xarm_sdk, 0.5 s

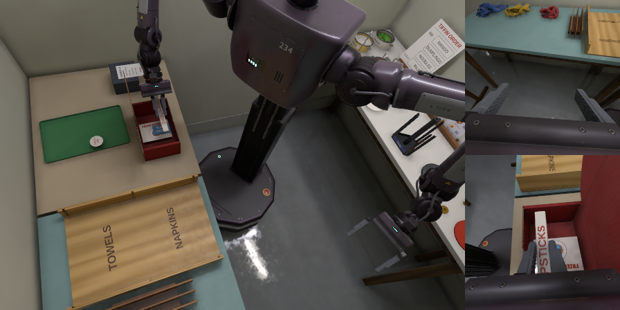R 253 -309 136, 36 56 -75, 84 -54 0, 20. L 259 538 247, 77 -24 -59, -38 -92 -12, 110. Base. Camera 706 216 1077, -46 -19 -87, -60 79 15
right.set_servo_cartesian([253.2, -308.9, 136.5, -180.0, -41.8, 57.1])
right.set_gripper_position(152)
left.set_servo_cartesian([258.7, 537.9, 246.6, -168.1, -52.6, -32.1])
left.set_gripper_position(850)
base.move(0.0, 0.0, 0.0)

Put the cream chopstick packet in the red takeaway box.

right.set_servo_cartesian([262.6, -284.2, 120.6, -180.0, -41.7, 57.0])
right.set_gripper_position(0)
left.set_servo_cartesian([258.6, 538.0, 246.6, -168.1, -52.7, -32.1])
